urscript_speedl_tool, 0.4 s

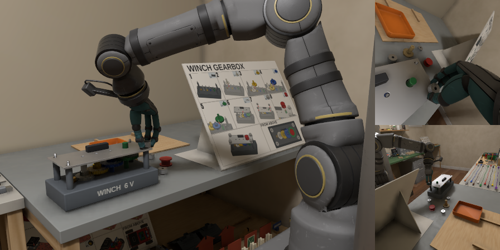R -95 191 729, -1 100 0, 47 0 88, 15, tips 11 25 104, 20 53 105, 5 53 105. Base. Camera 290, 0 20 98, 100 1 0

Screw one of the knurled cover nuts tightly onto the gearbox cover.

speedl(in_tool([-0.003, -0.002, 0.003, 0.02, -0.01, -1.86]), a=5)
rq_move(190)
set_thumb([-0.003, -0.026, 0.002])
set_index([0.002, 0.017, 0.002])
set_middle([0.000, 0.018, 0.003])
set_base([0.000, 0.000, 0.000])
